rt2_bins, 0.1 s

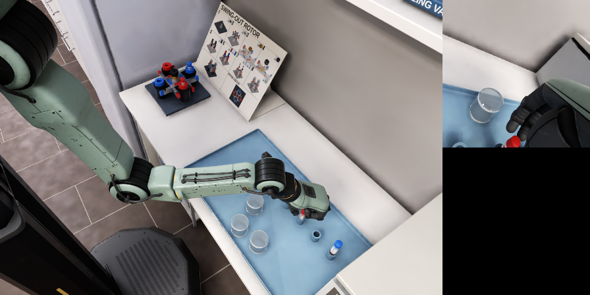R 539 -343 80, 1 -2 -100, 84 -54 2, 27, tips 20 33 149, 31 79 150, 8 79 150, -13 48 80. Base. Camera 91 -565 949, 36 51 -79, 81 -59 -2

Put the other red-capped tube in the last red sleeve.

0 128 128 128 128 128 128 201 129 130 128 128 125 128 128 126 128 128 128 128 128 128 128
